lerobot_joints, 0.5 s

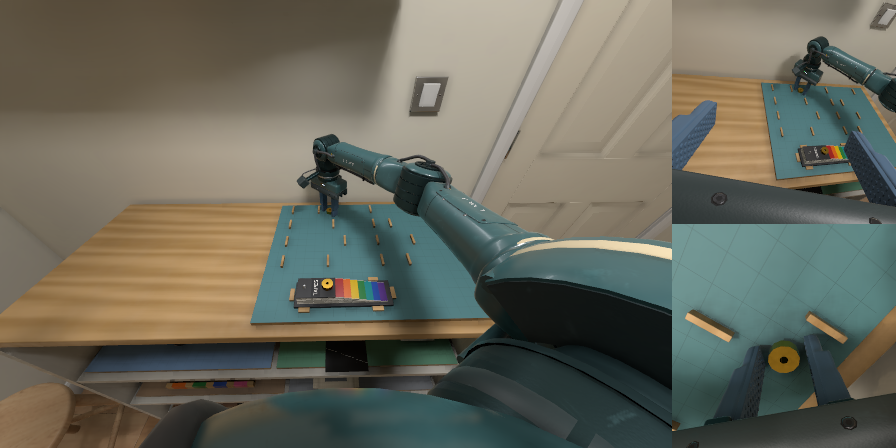R joints 78 28 -76 39 -104 88 -97, 626 -330 27, 0 -1 -100, 96 29 0, 35. L joints 76 47 -13 136 -88 91 38, 344 134 422, 63 -66 -41, -72 -70 3, 110. Torso joints 379. Base. Head -31 40. Camera 102 -44 467, 66 -39 -64, -51 -86 0
{"right_j1.pos": 78.5, "right_j2.pos": 28.2, "right_j3.pos": -75.6, "right_j4.pos": 39.0, "right_j5.pos": -104.0, "right_j6.pos": 87.8, "right_j7.pos": -97.3, "right_grip.pos": 32, "left_j1.pos": 76.3, "left_j2.pos": 47.3, "left_j3.pos": -12.6, "left_j4.pos": 136.3, "left_j5.pos": -88.3, "left_j6.pos": 90.9, "left_j7.pos": 37.9, "left_grip.pos": 100, "t1.pos": 379.0, "forward.pos": 0.0, "left.pos": 0.0, "turn_left.pos": 0.0, "pan.pos": -30.8, "tilt.pos": 40.0}

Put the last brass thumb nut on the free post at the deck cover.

{"right_j1.pos": 78.4, "right_j2.pos": 28.3, "right_j3.pos": -75.6, "right_j4.pos": 39.0, "right_j5.pos": -104.0, "right_j6.pos": 87.8, "right_j7.pos": -97.4, "right_grip.pos": 10, "left_j1.pos": 76.3, "left_j2.pos": 47.3, "left_j3.pos": -12.6, "left_j4.pos": 136.3, "left_j5.pos": -88.3, "left_j6.pos": 90.9, "left_j7.pos": 37.9, "left_grip.pos": 100, "t1.pos": 379.0, "forward.pos": 0.0, "left.pos": 0.0, "turn_left.pos": 0.0, "pan.pos": -30.6, "tilt.pos": 40.0}
